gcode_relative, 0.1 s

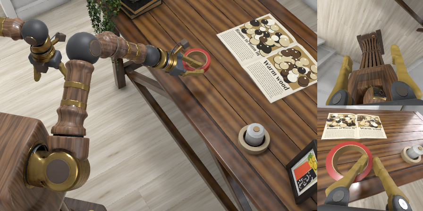R 589 -491 141, 35 -75 -56, -93 -37 -8, 11. L 359 -63 266, 0 0 -100, 0 -100 0, 100. Camera -344 -619 1280, 54 17 -82, 23 -97 -5

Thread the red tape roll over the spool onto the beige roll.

T1 G91 G1 X-16.1 Y-15.4 Z0.4 A0.2 B-0.5 C-4.1 S0.0
